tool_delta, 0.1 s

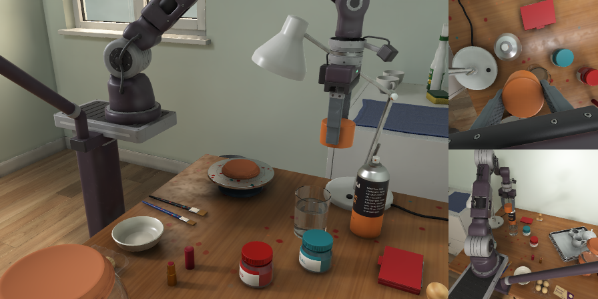R 233 295 792, -1 100 0, -45 0 -89, 65. Camera 527, 0 39 92, 100 0 0

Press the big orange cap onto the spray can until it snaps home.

R548489500500501500496
